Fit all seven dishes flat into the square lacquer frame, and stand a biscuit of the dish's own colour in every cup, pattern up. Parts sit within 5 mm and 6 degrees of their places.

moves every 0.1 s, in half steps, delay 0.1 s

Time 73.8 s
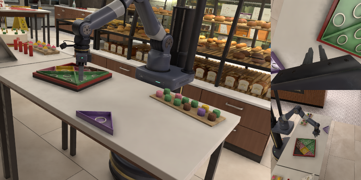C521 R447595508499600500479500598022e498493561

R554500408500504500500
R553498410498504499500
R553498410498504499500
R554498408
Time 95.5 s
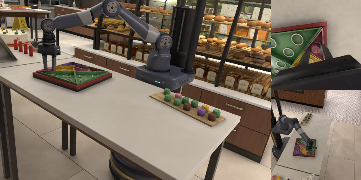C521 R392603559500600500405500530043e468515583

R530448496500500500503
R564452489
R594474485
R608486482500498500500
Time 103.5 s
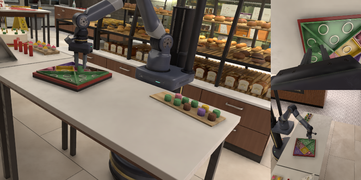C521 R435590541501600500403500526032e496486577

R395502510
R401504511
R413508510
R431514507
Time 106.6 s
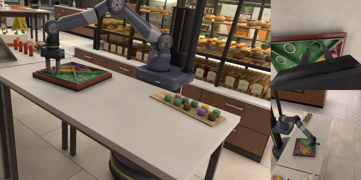C521 R402603545500600500403500526043e473511575

R509472500
R524450495500500500503
R558452488
R587474481500498500500
R602486477
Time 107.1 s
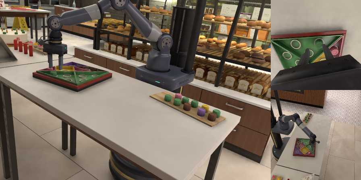C521 R408596543500600500403500526046e478503576

R603494480
R606496479
R604496478
R602498477500498500500
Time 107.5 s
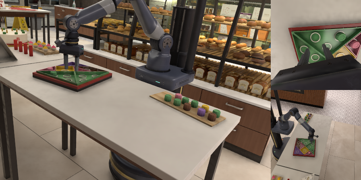C521 R430594538500600500403500525046e492490574

R604498478
R604498478
R601498479
R601498479499498497500
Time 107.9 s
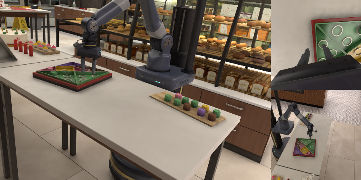C521 R452594532499600500403499524046e504482573

R601498479
R604498478
R602498477500498500500
R604500478
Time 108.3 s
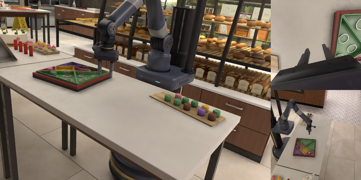C521 R472594528500600500403500523046e515477573

R601500479
R601498479
R599498478
R599498478500498500500
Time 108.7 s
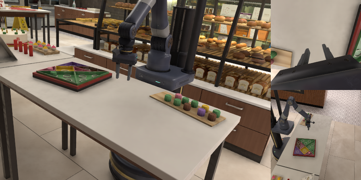C521 R497594521499600500403499523046e526474572

R602500477
R602500477
R600498476
R600500476499498497500
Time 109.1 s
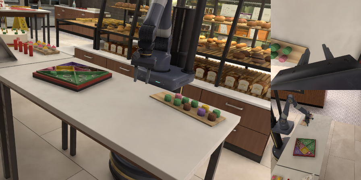C521 R519594516499600500402499522046e535473571

R599502478
R595504478
R585508481
R561516485
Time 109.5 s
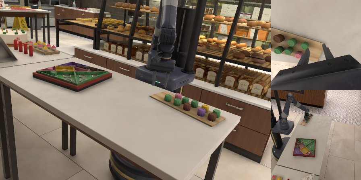C521 R539594512500600500402500521046e544474568

R542520490500498500500
R520514494
hold
hold
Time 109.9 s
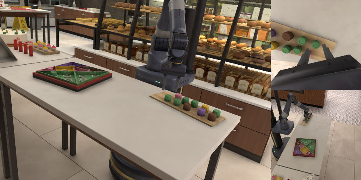C521 R551598508499600500402499520046e548476564

hold
hold
hold
R497498503
hold
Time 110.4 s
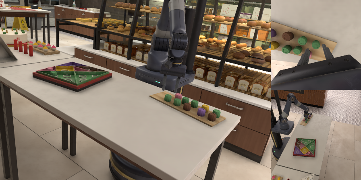C521 R551598508500600500402500520046e548476564

R497500503
hold
hold
R499510502
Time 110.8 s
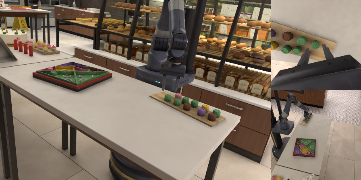C521 R551598508500600500402500520046e548476564

R499522502
R499526502
R499524502
R499520502
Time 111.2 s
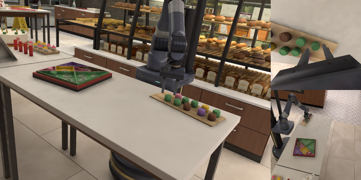C521 R551602508500600500402500520046e548477561

R499514502
R499506502
hold
hold
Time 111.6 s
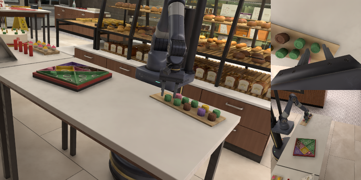C521 R551605508500600500402500520046e548479558

R499498502500500500481
hold
hold
hold
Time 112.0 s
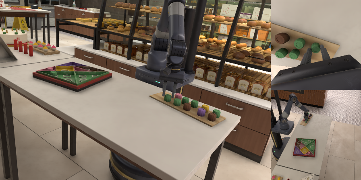C521 R551605508500600500402499520033e548479558

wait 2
R499470502
R494440504
R467430511
R437442520
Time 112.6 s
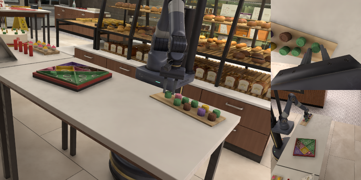C521 R550599509500600500402500520032e548476563

R414462527
R404482530500500500500
R399494532
R399498532
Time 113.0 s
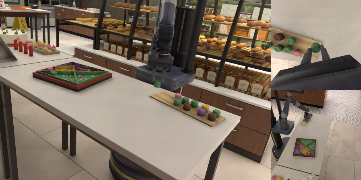C521 R536591513500600500402500520032e541472573

R400500533
R397500531
R399500532500500500500
R399500532
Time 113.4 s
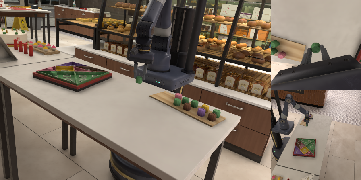C521 R514590520500600500402500520032e533471576

R397500531
R397500531
R399502532
R399502530
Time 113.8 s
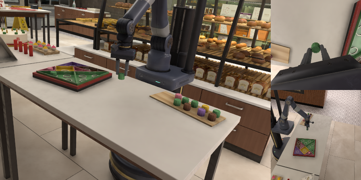C521 R489590528501600500402501520032e524473577

R398500529
R397500531
R397500531
R399500532
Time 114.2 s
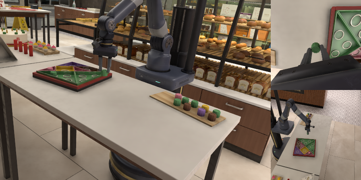C521 R467590535500600500402501520032e514476577

R399500530
R399500530
R399500530
R399502530
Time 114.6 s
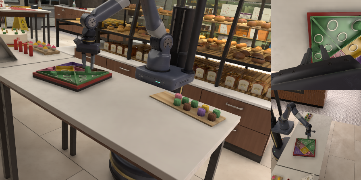C521 R445590541500600500402500520032e502481578

R406506529
R416508526
R437514520
R457518514
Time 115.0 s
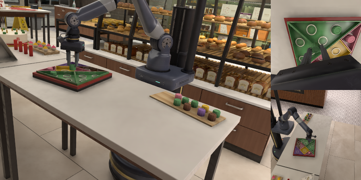C521 R424591548500600500402500520032e490490579

R479512508
R495504502
hold
hold
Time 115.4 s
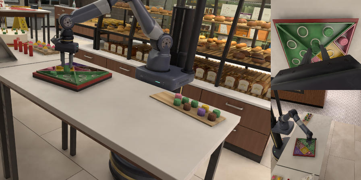C521 R418594550500600500402500520032e485493580

hold
hold
R504498502
R504498500
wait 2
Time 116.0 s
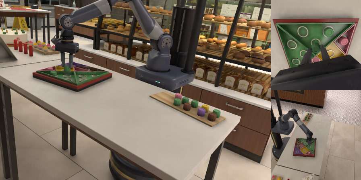C521 R418594550500600500402500520032e485493579

hold
R502510501
R502524501
R502532501
R502530501
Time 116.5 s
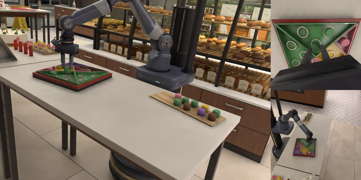C521 R419597549500600500402500520032e485494579

R502522501
R502516501500500500512
R502508501
hold
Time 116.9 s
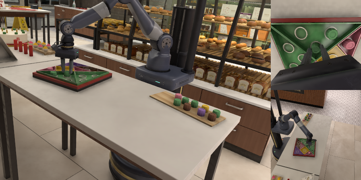C521 R419602549500600500402500520035e483497578

hold
hold
hold
R512472499
R528448495500500500503
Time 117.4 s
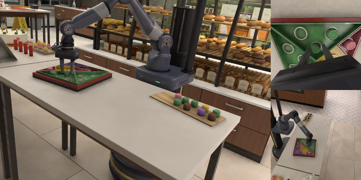C521 R419603549500600500402500520044e483497578

R560452487
R591472481
R608486478
R610494479
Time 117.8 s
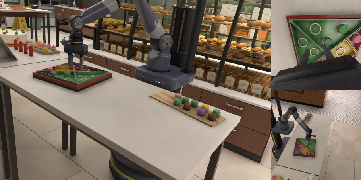C521 R434594546500600500402500520047e493488579

R607498480
R608498478
R608498478500502500500
R606498477
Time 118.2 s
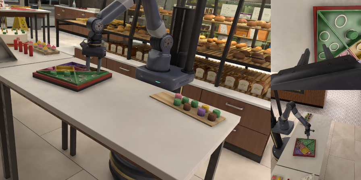C521 R455594541499600500402499520047e506479578

R608498478
R607500480
R608500478
R606498477
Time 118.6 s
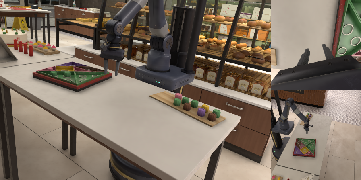C521 R478594535499600500402499521047e519474578

R608498478
R606498477499502497500
R606500477
R606500477
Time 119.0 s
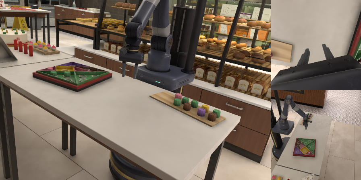C521 R502593530499600500402499521047e529471578

R605498476
R606498477
R606500477500500500500
R607500475
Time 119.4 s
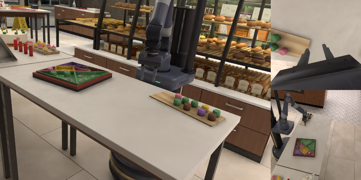C521 R528594524499600500402499522047e538470577

R607500475
R605500474
R600504476499502497500
R588508478
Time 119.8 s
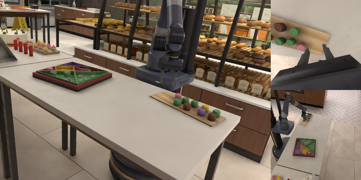C521 R549594519499600500402499522047e547471574

R571518483
R547522488
R522514494
hold
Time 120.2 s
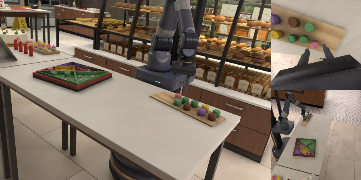C521 R565598515500600500403500523047e553474568

hold
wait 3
R497500501
hold
hold
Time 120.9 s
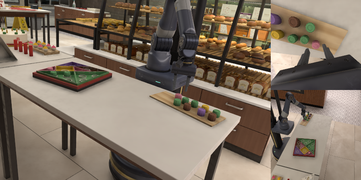C521 R565598515500600500403500523047e554474568

hold
R499510502
R499522502
R499528502
R499528502
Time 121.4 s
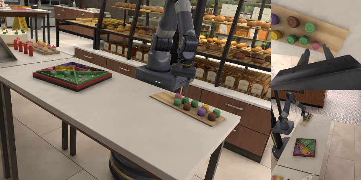C521 R565601515500600500403500523047e554475566

R499520502
R499514502
hold
hold
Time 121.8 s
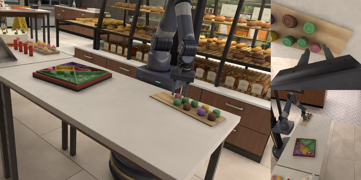C521 R565606515500600500403500523047e555477562

R497498501500500500480
hold
hold
hold
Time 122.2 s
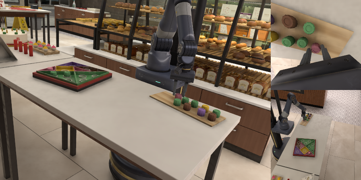C521 R565605515500600500403500523035e555477562

hold
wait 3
R499466502
R494436504
R464430517
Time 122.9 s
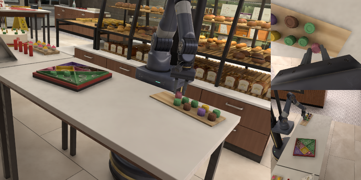C521 R565601515500600500403500523031e554476564

R432444529
R409464538
R401484542
R396494542
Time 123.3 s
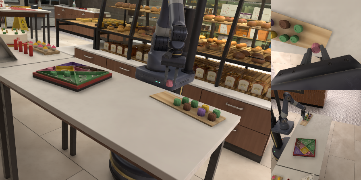C521 R550590521501600500403501523031e548470577

R396498544
R396500544
R396500544
R396502542
